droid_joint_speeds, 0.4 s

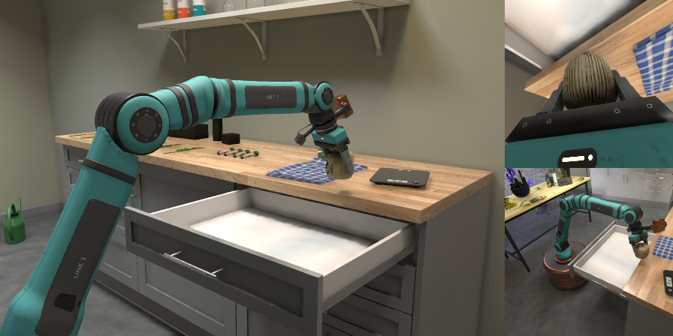R joints -43 23 69 -7 64 16, 743 613 232, 36 20 -91, -49 87 -1, 77. Camera 543 -695 501, -4 98 -21, 100 4 -1

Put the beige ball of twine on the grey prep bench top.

[-0.03, 0.25, -0.30, -0.01, 0.04, 0.03, 0.35]
